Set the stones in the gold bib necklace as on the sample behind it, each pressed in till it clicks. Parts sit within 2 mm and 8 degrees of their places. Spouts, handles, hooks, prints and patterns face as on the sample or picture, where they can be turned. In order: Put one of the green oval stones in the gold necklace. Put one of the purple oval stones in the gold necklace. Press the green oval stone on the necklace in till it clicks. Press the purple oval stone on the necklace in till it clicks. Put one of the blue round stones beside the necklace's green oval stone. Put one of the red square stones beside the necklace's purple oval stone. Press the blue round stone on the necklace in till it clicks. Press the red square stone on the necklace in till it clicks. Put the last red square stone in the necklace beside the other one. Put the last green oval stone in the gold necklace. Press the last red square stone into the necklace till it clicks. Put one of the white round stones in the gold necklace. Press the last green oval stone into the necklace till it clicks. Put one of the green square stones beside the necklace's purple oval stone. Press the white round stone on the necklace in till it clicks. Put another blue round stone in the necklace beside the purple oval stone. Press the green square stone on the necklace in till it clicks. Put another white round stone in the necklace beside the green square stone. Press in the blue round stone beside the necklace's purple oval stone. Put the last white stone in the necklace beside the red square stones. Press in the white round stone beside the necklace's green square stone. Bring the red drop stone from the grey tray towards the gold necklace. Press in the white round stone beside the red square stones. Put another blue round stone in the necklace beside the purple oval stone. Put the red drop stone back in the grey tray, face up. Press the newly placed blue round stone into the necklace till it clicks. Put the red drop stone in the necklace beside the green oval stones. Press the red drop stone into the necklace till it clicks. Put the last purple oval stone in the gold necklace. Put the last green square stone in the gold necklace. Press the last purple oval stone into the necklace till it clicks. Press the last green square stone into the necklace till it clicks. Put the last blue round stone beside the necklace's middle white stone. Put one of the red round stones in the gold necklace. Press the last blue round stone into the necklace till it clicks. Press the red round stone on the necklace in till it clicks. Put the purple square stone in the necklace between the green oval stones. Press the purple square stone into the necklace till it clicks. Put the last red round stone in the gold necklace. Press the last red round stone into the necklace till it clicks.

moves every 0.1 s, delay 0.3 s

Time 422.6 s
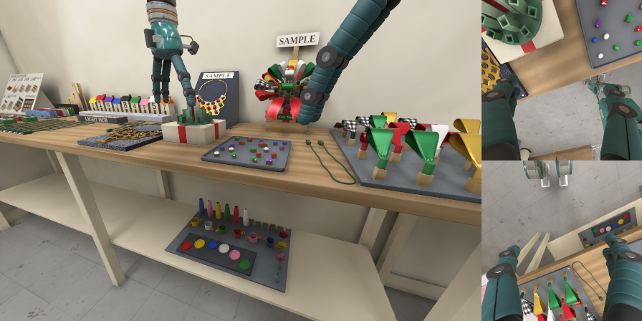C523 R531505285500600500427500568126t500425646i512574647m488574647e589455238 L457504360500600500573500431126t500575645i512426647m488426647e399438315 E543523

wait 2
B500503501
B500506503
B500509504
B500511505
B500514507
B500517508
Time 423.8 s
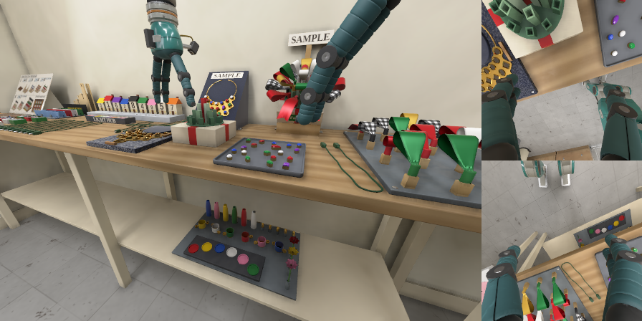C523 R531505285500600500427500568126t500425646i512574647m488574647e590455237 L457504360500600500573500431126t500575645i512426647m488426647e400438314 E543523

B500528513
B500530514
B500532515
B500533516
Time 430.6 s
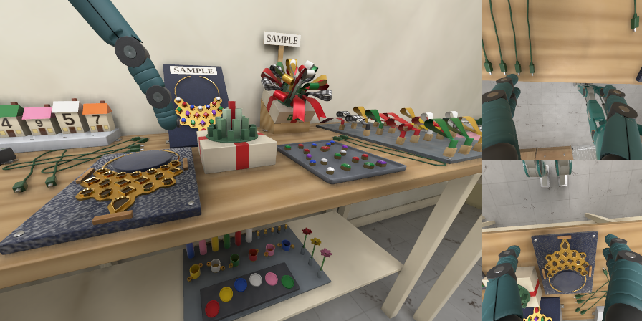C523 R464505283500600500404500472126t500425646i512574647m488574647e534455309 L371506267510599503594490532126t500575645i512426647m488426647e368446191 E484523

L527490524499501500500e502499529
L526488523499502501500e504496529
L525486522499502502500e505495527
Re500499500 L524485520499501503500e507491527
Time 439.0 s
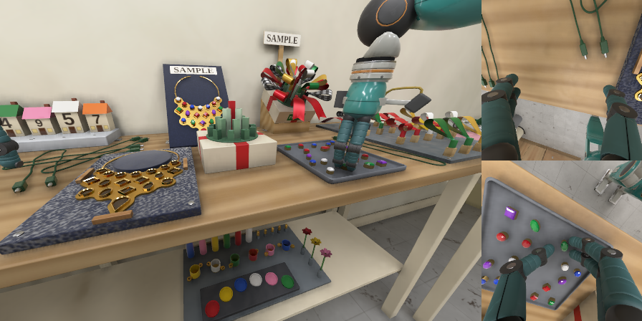C523 R554534330500600500435500424022t500480645i512519646m488519646e616463290 L403515296475597492592526529126t500575645i512426647m488426647e378443239 E484523

Rt500500501
hold
Rt500503501i500497501m500497501
R501502500t500505500i500496500m500496500
R501501500t500506500i500495500m500495500
Rt500506500i500495500m500495500
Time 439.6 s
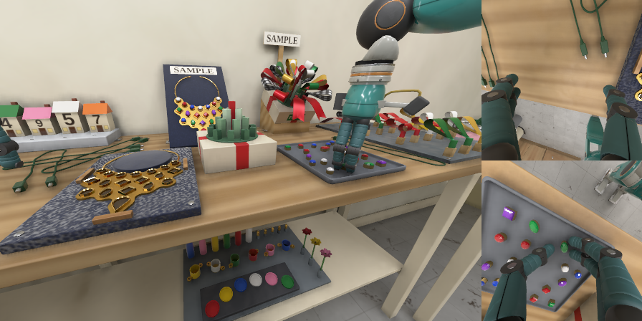C523 R554535330500600500435500424022t500480646i512519646m488519646e616464290 L403515296475597492592526529126t500575645i512426647m488426647e378444239 E484523

Rt500506500i500495500m500495500
Rt500506500i500495500m500495500
Rt500506500i500495500m500495500
Rt500501500i500497500m500498500
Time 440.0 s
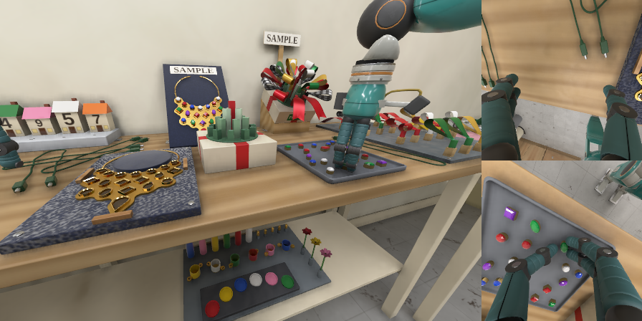C523 R554535330500600501435500424011t500486646i512514647m488514647e616463290 L403515296475597492592526529126t500575645i512426647m488426647e378444239 E484523

Rt500503498i500498499m500498499
hold
hold
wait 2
R499492499 L502500494
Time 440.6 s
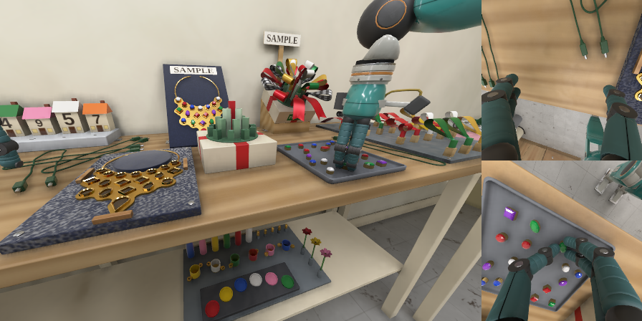C523 R554535330500600501435500424005t500489646i512511647m488511647e616463290 L403515296475597492592526529126t500575645i512426647m488426647e378444239 E484523

R495482498499501500500 L504500488
R480478495500503500500 L504500484
R462481490500505500500 L505500482
R452490488500506500500 L504500486
R447497487500507500500e465509527 L502500491
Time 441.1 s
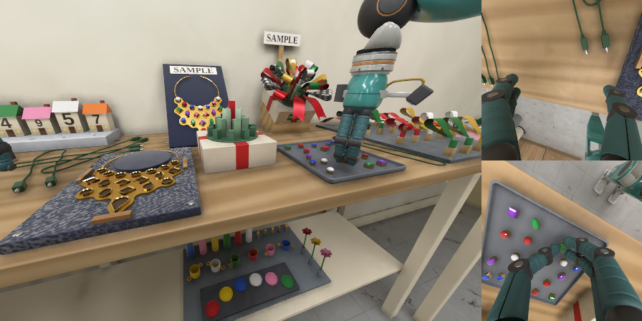C523 R552530330500600500434500425005t500489646i512511647m488511647e616462290 L404515292475597493592526529126t500575645i512426647m488426647e377443238 E484523

R446500486499508500500e460509527
R446500486500509500500e457509525
R446501486500509500500 L501501500
R446500486500509500500
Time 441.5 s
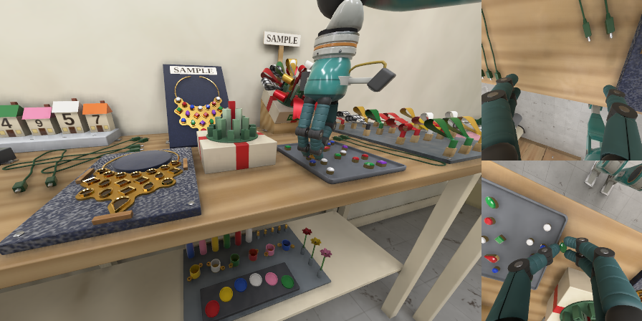C523 R534526325500600500428500431005t500489646i512511647m488511647e605465299 L406515287475597493592526529126t500575645i512426647m488426647e376443234 E484523

R445500486500509501500 L500500500
R445500486500509501500
R446500486500509500500
R447500486500509500500
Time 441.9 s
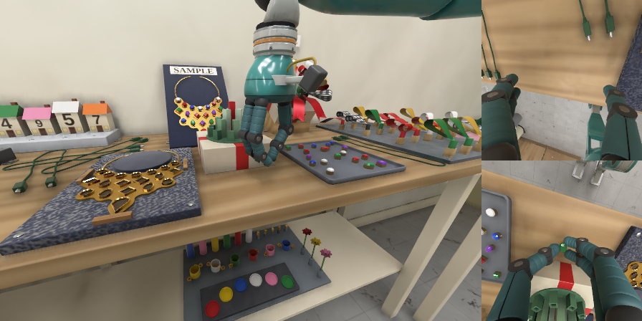C523 R507526318501600500418500442005t500489646i512511647m488511647e585469309 L406515287475597492592526529126t500575645i512426647m488426647e376443234 E484523

R447500486500508501500e448500502
R449501486500507501500e450498498
R456501488500507501500
R465501491500506501500
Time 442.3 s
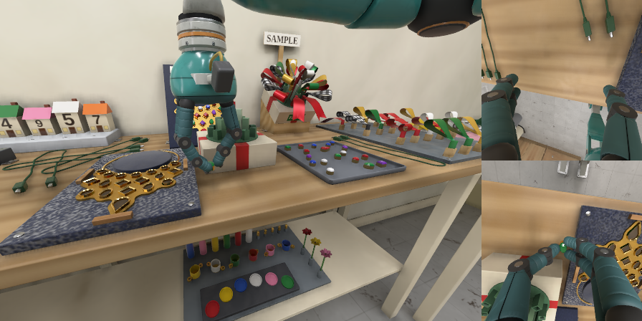C523 R487526312501600500412501453005t500489646i512511647m488511647e561472314 L406515287475597492592526529126t500575645i512426647m488426647e376443234 E484523

R477503494500504500500
R487503497500503500500
R494502499
hold
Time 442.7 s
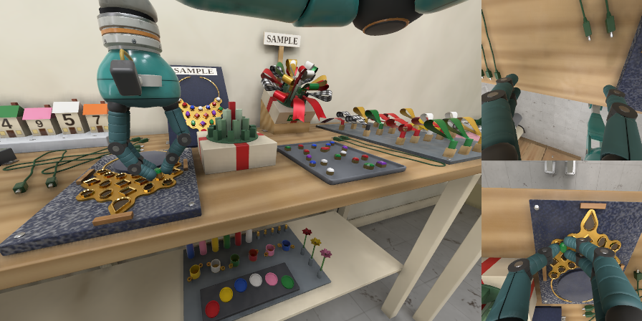C523 R467527307500600500408500462005t500489646i512511647m488511647e542472312 L406516287475597492592526529126t500575645i512426647m488426647e376443234 E484523

R500501500
hold
hold
hold
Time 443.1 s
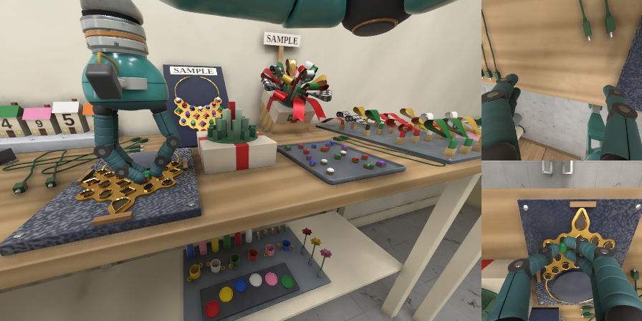C523 R464528306500600500407500464005t500489646i512511647m488511647e538473311 L406516287475597492592526529126t500575645i512426647m488426647e376443234 E484523

R500503500500502500500
R499506500500503500500
R499507499500502500500
R499506500
R500505500
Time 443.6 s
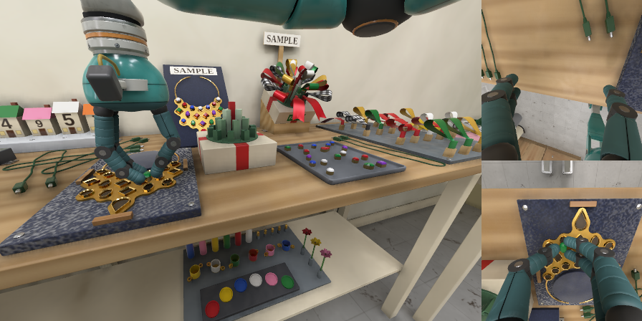C523 R464528306500600500406500465005t500489646i512511647m488511647e538473311 L406516287475597492592526529126t500575645i512426647m488426647e376443234 E484523

R500503500
R500502500
hold
hold
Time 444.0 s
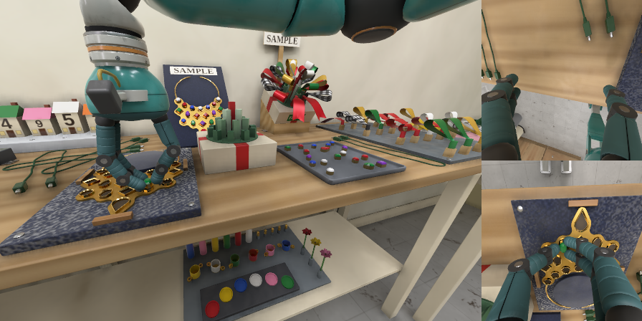C523 R463531306500600500406500467005t500489646i512511647m488511647e538474311 L406516287475597492592526529126t500575645i512426647m488426647e376443234 E484523

Rt500501500
Rt500501500i500500501m500499500
Rt500499500i500502500m500502500
Rt500497499i500504500m500503500
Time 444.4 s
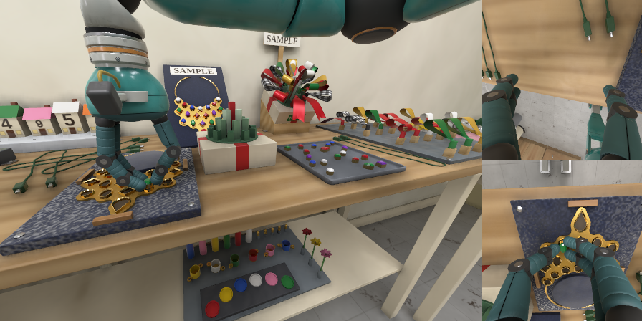C523 R463531306500600500406500467005t500489646i512510646m488511647e538475311 L406516287475597492592526529126t500575645i512426647m488426647e376443234 E484523

Rm500504500
Rt500498500i500504501m500503500
hold
Rt500498501m500503501
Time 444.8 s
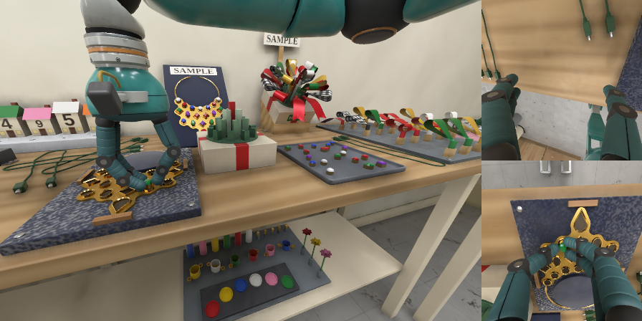C523 R463531306500600500406500467007t500487646i512510646m488512647e538475311 L406516287475597492592526529126t500575645i512426647m488426647e376443234 E484523

R501497500t500497501m500504501 L504500501
R504490501500501500500 L511500503
R515487505500503500500m500501500 L523500507
R532490510500506500500m500499500 L535500511
R545494514500509500500t500501500 L543500513
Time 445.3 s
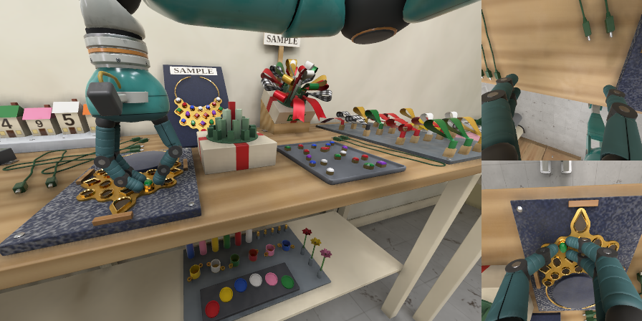C523 R463531306500600500406500467012t500485645i512514646m488514647e538475311 L407516287475597492592526529126t500575645i512426647m488426647e376443235 E484523

R549495516500510500500 L547500515e528498536
R550496516500511500500e549494502 L547501515e530498534
R550496515500511500500 L545502513e530499531
R550496515499510499500 L540504511500500499500
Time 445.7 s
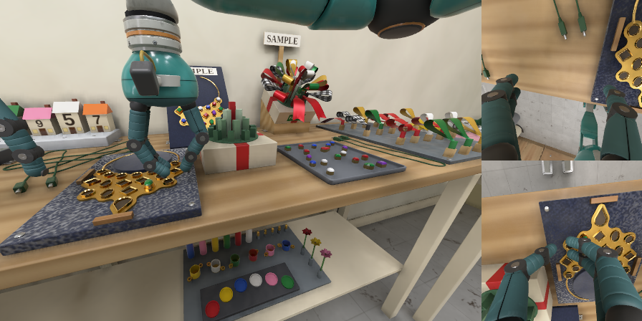C523 R476527310500600500403500475014t500484646i512514646m488515647e551473313 L420516291475597492592526529126t500575645i512426647m488426647e383443245 E484523

R550496516499510499500 L532506510
R550497516500510500500 L522508507
R550497517500510500500 L512508504
R549498518500511499500 L505506501
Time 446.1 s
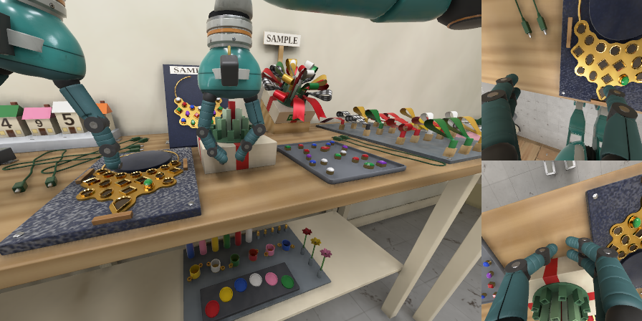C523 R495525316499600500401499489013t500485646i512514646m488515647e572470313 L437516297475596492592526529126t500575645i512426647m488426647e396443259 E484523

R547501521500512499500 L501504500
R544505526500513500500
R538509531500514500500e521496488
R530511531500513500500
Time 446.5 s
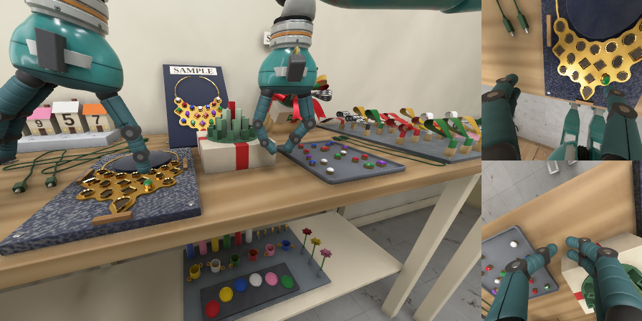C523 R519523324500600500400500507013t500485646i512514646m488515647e592468307 L446519299475597492592526529126t500575645i512426647m488426647e400445264 E484523

R521513528500511500500
R514513520500508499500
R508510512501504499500
R503507505501502500500
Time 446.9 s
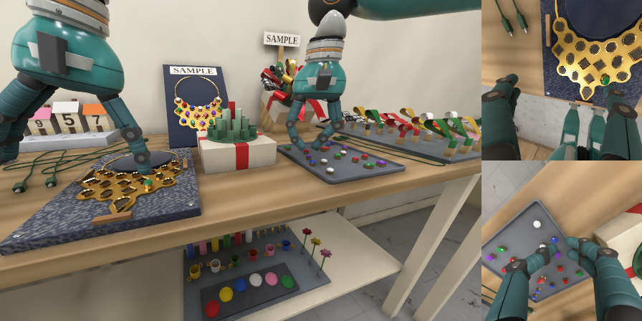C523 R536527337499600500404500527013t500485646i512514646m488515647e602467301 L446520299475597493592526529126t500575645i512426647m488426647e400445264 E484523

hold
R500501501
hold
R500500500
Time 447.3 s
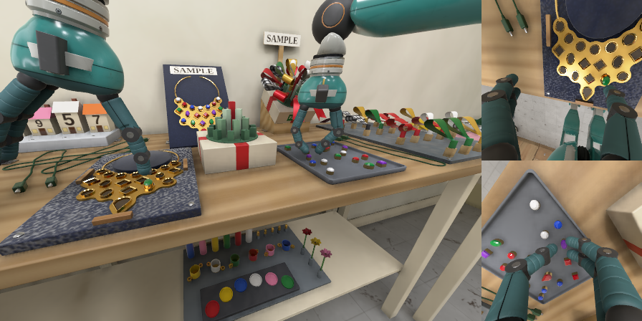C523 R540531343500600500406500535013t500485646i512514646m488515647e602469301 L446520299475597493592526529126t500575645i512426647m488426647e400445264 E484523

hold
hold
R500503500500499500500t500496500i500504500m500503500
R501506501500498500500t500495500i500505500m500504500
R501508501
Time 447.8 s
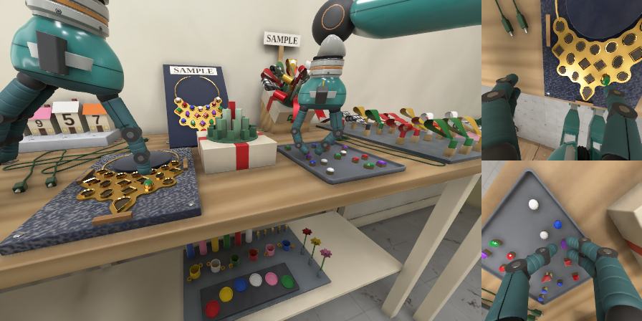C523 R540532343500600500406500535013t500485646i512514646m488515647e602469301 L446520299475597493592526529126t500575645i512426647m488426647e400445264 E484523

R500508500
R500506499
R500504500
hold
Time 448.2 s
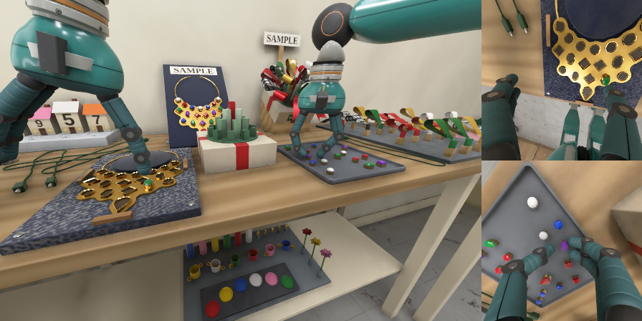C523 R540534343500600500406500533021t500480646i512518646m488518647e602470301 L446520299475597493592526529126t500575645i512426647m488426647e400445264 E484523

R500502500
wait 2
R500501500t500505500i500495500m500494500 L498500503
L497500505
Rt500506500 L497503504
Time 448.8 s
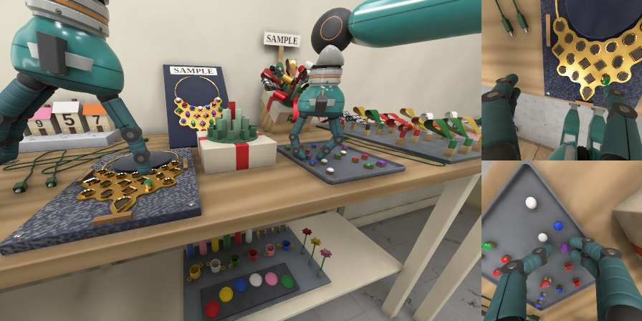C523 R540535343500600500406500533022t500480646i512519646m488519647e602470301 L446520299475597493592526529126t500575645i512426647m488426647e400445264 E484523

Rt500506500i500495500m500494500 L499507501
Rt500505500i500495500m500494500 L500508500
Rt500505500i500495500m500494500 L500507500
Ri500495500m500494500 L500506500
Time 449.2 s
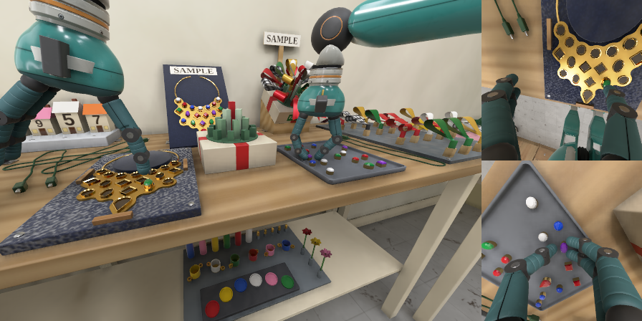C523 R540535343500600500406500533012t500485646i512514646m488513647e602470301 L445521301475597492592526529126t500575645i512426647m488426647e400446264 E484523

R500501500t500503499i500499499m500498499 L500504500
Ri500499499m500498498 L500503500
hold
hold
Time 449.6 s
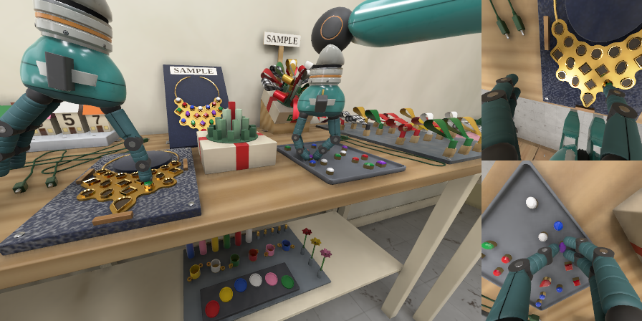C523 R540535343500600500406500533005t500488646i512511647m488509648e602470301 L445523301475597493592526529126t500575645i512426647m488426647e400448264 E484523

Ri500498499
R499499500 L500504500
R499491500500499500500 L498514499
R495481498 L497523498
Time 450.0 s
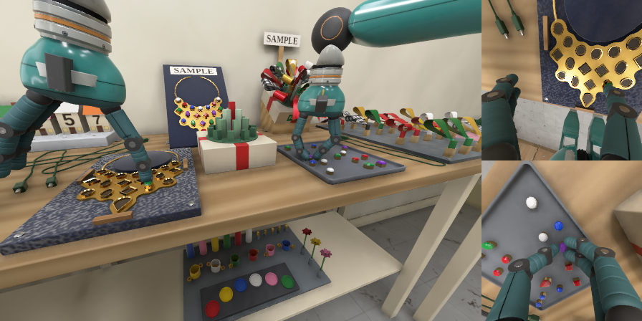C523 R540535343500600500406500533005t500488646i512511647m488509647e602470301 L445523301476597493592525529126t500575645i512426647m488426647e400448264 E484523

R483473493500496500500 L496523497
R469470488499493500500 L496520498
R458473484499490500500 L498511499
R454478481500489500500e471493515 L500500499
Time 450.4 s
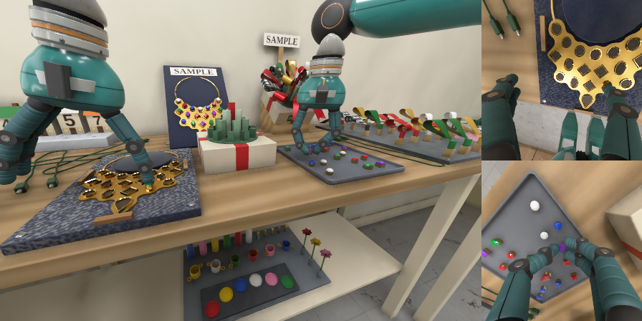C523 R539530342500600500405500532005t500488646i512511646m488509647e602469302 L445525302480598496593521530126t500575645i512426647m488426647e398449264 E484523

R451485480500488500500e466494515 L498486498
R449490479500487500500 L495474497t500499501
R448495478500487500500 L486472497
R447500479500487500500 L475481496
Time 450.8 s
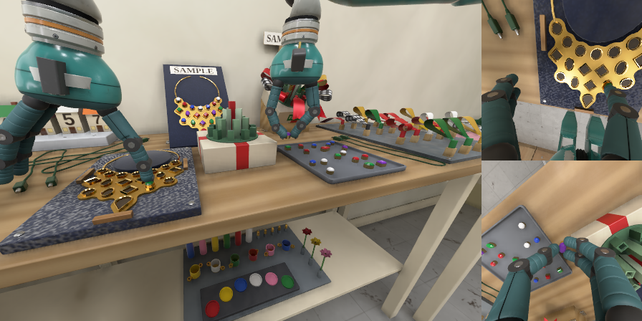C523 R521519334500600500401500517005t500488646i512511646m488509647e592466307 L444524301480598494593521530126t500576645i512426647m488426647e397449263 E484523

R447503481500488501500 L463490495
R447504482500488501500 L455496495e475494474
R447506483500488500500 L451500494
R447507484500488500500e448501499 L451500493500500501500
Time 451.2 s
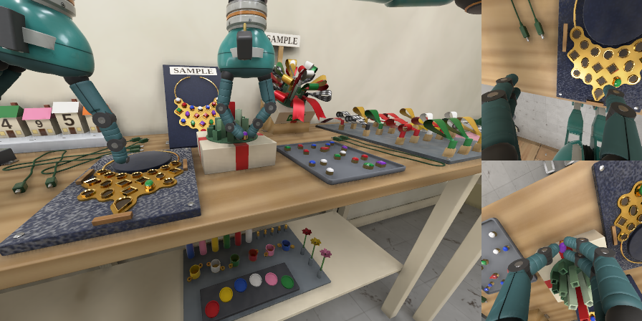C523 R498517325500600500400500497005t500488646i512511646m488509647e574467312 L436514299476597493592525529126t500575646i512426647m488426647e395444259 E484523

R447509484500488500500e449501495 L453500494
R447511485500488501500e449503492 L457501495
R448512485500488501500 L463501495
R450511486500489500500 L471500496
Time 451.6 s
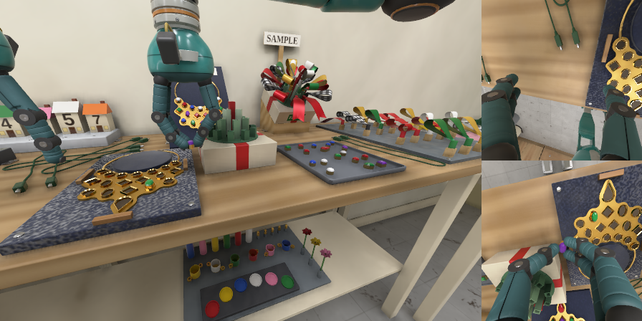C523 R475520317500600500402500479005t500488646i512511646m488509647e552468313 L416514296475597493592526529126t500575646i512426647m488426647e384443247 E484523

R457510487500491500500 L481500498
R466510490500492501500 L488500499
R478508494501495501500 L494500500
R488506497501497500500
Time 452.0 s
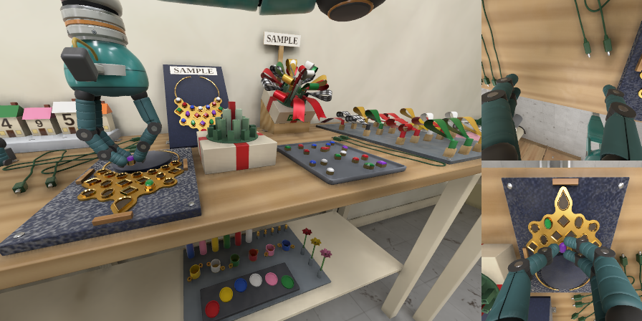C523 R452525311501600500407501463005t500488646i512511646m488509647e529469308 L401514294476597492592526529126t500575646i512426647m488426647e377443237 E484523

R495504499
R499502500500500501500
hold
hold
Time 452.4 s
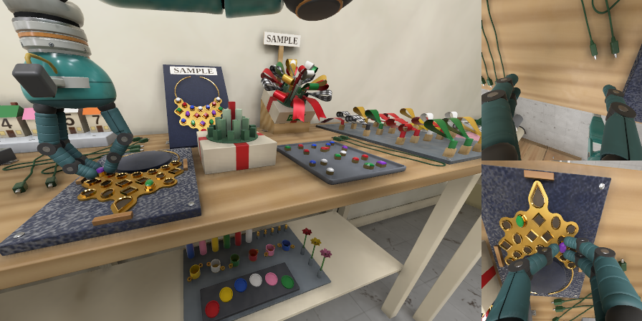C523 R444528308501600500410501456005t500488646i512511646m488509647e518471303 L399514294475597492592526529126t500575646i512426647m488426647e376443235 E484523

hold
hold
R502501500
R503502501500499500500
R502504501
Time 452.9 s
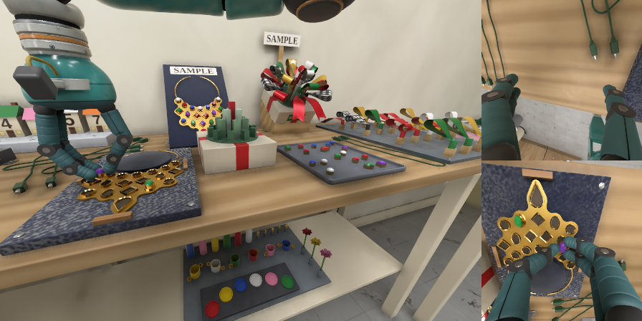C523 R444528308500600500410500456005t500488646i512511646m488509647e519471303 L399514294475597492592526529126t500575646i512426647m488426647e376443235 E484523

R501505500500499500500
R500505500
R500505500500499500500
R500505500
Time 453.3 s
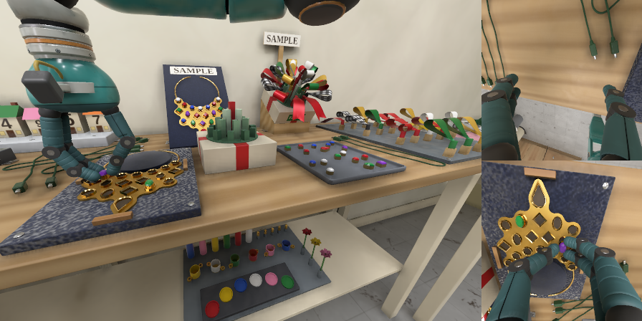C523 R445529309500600500410500455005t500488646i512511646m488509647e519472304 L399514294475597492592526529126t500575646i512426647m488426647e376443235 E484523

hold
R500501500
R500501500
hold
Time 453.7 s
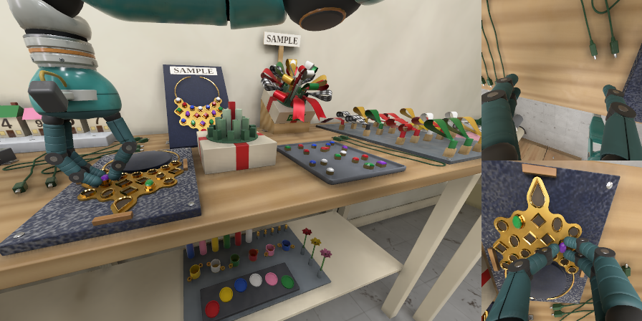C523 R445531309500600500411500454005t500488646i512511646m488509646e520473304 L399514294475597492592526529126t500575646i512426647m488426647e376443235 E484523

hold
Rt500502499i500499500m500499500
Rt500501500i500500501m500500501
Rt500498500i500502500m500502500
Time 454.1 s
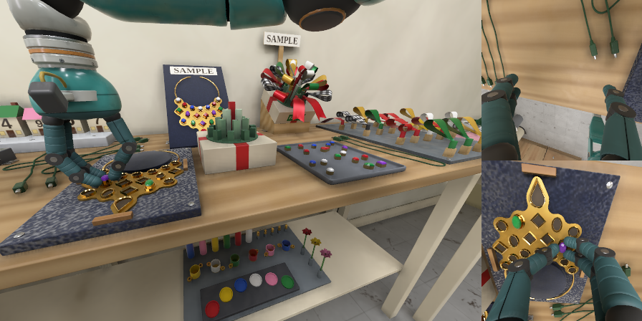C523 R445531309500600500411500454005t500488646i512511646m488509646e519473304 L399514294475597492592526529126t500575646i512426647m488426647e376443235 E484523

Rt500497500i500503500m500504500
Rt500496500i500503499
Rm500503500
Ri500503500
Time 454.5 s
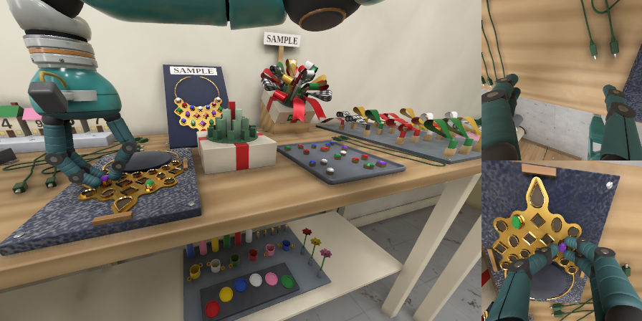C523 R445531309500600500411500454007t500487646i512512647m488510647e519473304 L399514294475597492592526529126t500575646i512426647m488426647e376443235 E484523

Rt500497500
R501496500 L504500501
R504489501 L511500503
R515484504i500499500m500501500 L522500507
R531484508500499500500t500501500e531490515 L533500511
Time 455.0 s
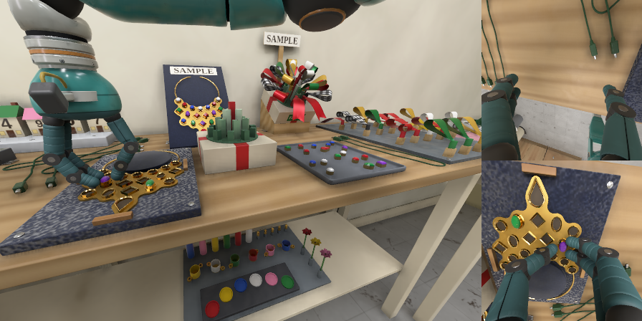C523 R445531309500600500411500454012t500485646i512515646m488512646e519473304 L399514294475597492592526529126t500575646i512426647m488426647e376443235 E484523

R545487511m500501500 L540501513
R551488513499498500500 L543502513
R551490514 L538504511
R550491514500498499500 L530506509e518501521
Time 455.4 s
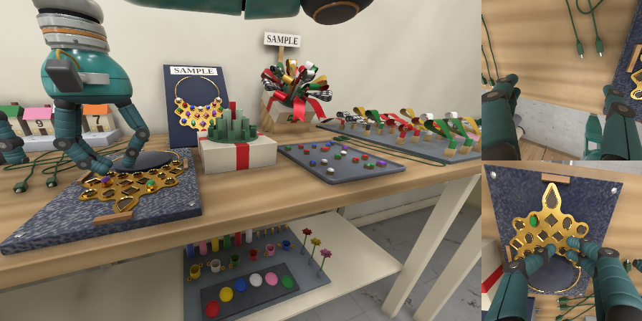C523 R449526310500600500411500454015t500483646i512515646m488514646e527470307 L405514296475597493592526529126t500575646i512426647m488426647e380444242 E484523

R551493515500498499500 L520508506e513500514
R551493516 L511508503
R550494518500498500500 L505506501
R549494520e545492496 L501503500
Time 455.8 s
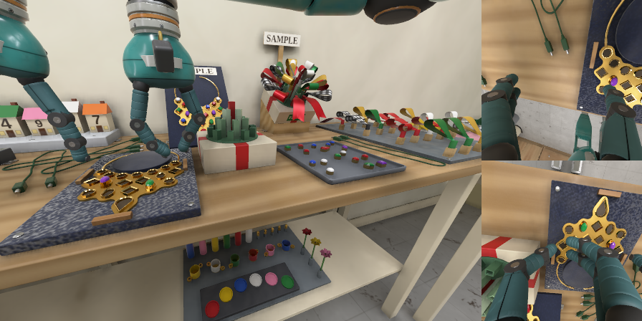C523 R474521316500600500412500452013t500484646i512514646m488514646e548469313 L424516302475596492592526529126t500575646i512426647m488426647e389444253 E484523

R548496522500498499500
R548497524499498499500
R547500526
R545502529500499500500
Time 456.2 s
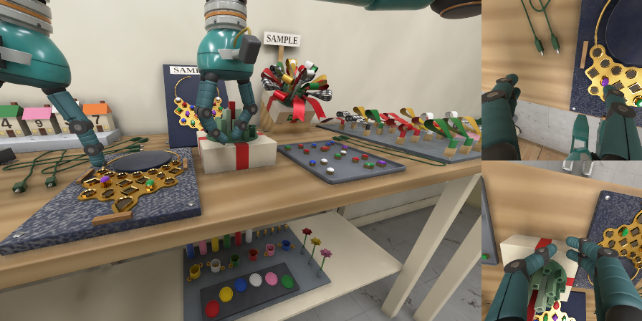C523 R496518324499600501414500449013t500484646i512514646m488514646e570467313 L427518303475597492592526529126t500575646i512426647m488426647e391445256 E484523

R543504531
R542507532500499500500
R541510534
R539513535501499499500e513500494
